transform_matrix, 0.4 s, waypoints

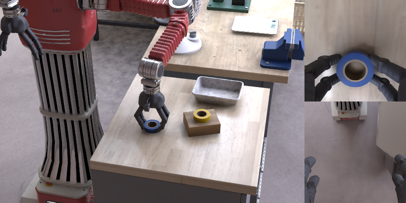R 466 72 291, 0 0 -100, 0 100 0, 126, tips 18 -74 147, 18 74 147, -18 74 147, -18 -74 147. L 436 549 19, 6 0 -100, 0 -100 0, 43, tips 19 30 146, 18 -29 146, -18 -31 146, -18 31 146. Camera 1896 964 1171, -79 -22 -57, -25 97 -3
right matrix: -1.000 0.001 -0.002 0.466 0.001 1.000 0.000 0.072 0.002 0.000 -1.000 0.291; gripper: 0.126; thumb: 0.018 -0.074 0.147; index: 0.018 0.074 0.147; middle: -0.018 0.074 0.147; ring: -0.018 -0.074 0.147
left matrix: 0.998 0.002 0.057 0.436 0.002 -1.000 0.000 0.549 0.057 0.000 -0.998 0.019; gripper: 0.043; thumb: 0.019 0.030 0.146; index: 0.018 -0.029 0.146; middle: -0.018 -0.031 0.146; ring: -0.018 0.031 0.146

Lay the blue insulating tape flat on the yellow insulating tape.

right matrix: -1.000 0.001 -0.001 0.466 0.001 1.000 0.000 0.072 0.001 0.000 -1.000 0.291
left matrix: 0.998 0.002 0.057 0.435 0.002 -1.000 0.000 0.549 0.057 0.000 -0.998 0.030; gripper: 0.027; thumb: 0.018 0.014 0.141; index: 0.018 -0.008 0.139; middle: -0.018 -0.007 0.139; ring: -0.018 0.007 0.139
